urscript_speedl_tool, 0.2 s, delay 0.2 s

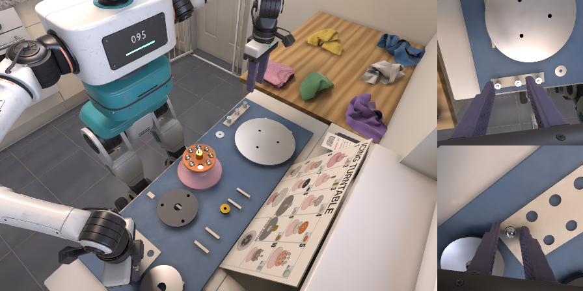R -184 716 164, 0 100 0, -13 0 99, 32. L 148 560 721, 0 100 0, -61 0 -80, 50. Base. Camera 746, 3 78 62, 100 -4 0

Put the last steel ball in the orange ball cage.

speedl(in_tool([0.000, 0.000, 0.000, 0.00, 0.00, 0.00]), a=5) # right
rq_move(225) # right
speedl(in_tool([0.000, 0.000, 0.000, 0.00, 0.00, 0.00]), a=5) # left
rq_move(155) # left
set_base([0.000, 0.000, 0.00])
